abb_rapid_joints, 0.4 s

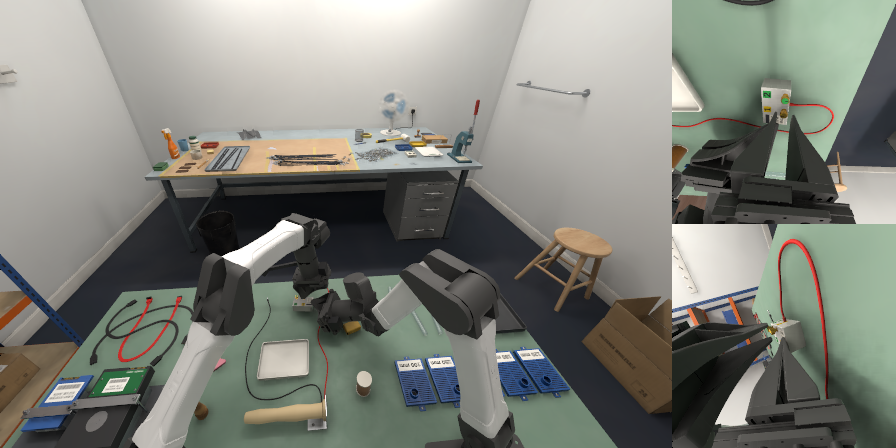R joints 32 26 133 -39 57 -108, 447 15 31, 32 85 -41, -13 -39 -91, 0. L joints 33 53 44 80 80 -70, 465 47 47, -5 -17 -98, 97 -24 -1, 19. Camera -72 -7 664, 82 -7 -56, -8 -100 0
T_ROB_R: MoveAbsJ [32.4,25.6,132.7,-38.7,56.5,-107.9], vmax, fine, tool0;
T_ROB_R: g_MoveTo 0.0;
T_ROB_L: MoveAbsJ [33.4,52.6,44.1,80.4,80.4,-69.9], vmax, fine, tool0;
T_ROB_L: g_MoveTo 18.9;

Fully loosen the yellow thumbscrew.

T_ROB_L: MoveAbsJ [33.5,52.6,43.3,87.3,80.6,-108.5], vmax, fine, tool0;
T_ROB_L: g_MoveTo 18.8;
